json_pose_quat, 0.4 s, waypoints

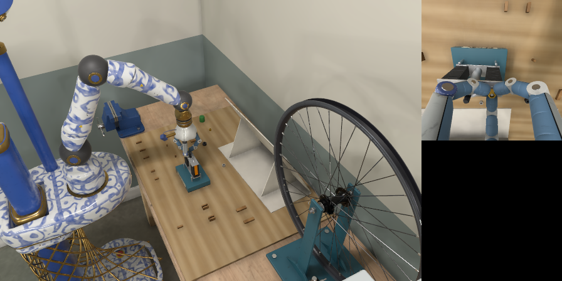R 461 -62 131, -1 -1 -100, 47 88 -1, 7, tips 0 -11 133, 10 6 133, -10 6 133. Base. Camera 127 -1099 1140, 29 69 -66, 90 -42 -4
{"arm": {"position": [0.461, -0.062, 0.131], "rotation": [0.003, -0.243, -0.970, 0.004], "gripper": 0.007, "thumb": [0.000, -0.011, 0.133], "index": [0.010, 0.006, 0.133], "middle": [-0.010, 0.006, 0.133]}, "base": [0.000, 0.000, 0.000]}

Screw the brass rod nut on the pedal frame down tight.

{"arm": {"position": [0.461, -0.062, 0.130], "rotation": [0.002, -0.542, -0.840, 0.003], "gripper": 0.000, "thumb": [0.000, -0.007, 0.130], "index": [0.004, 0.003, 0.128], "middle": [-0.004, 0.002, 0.128]}}
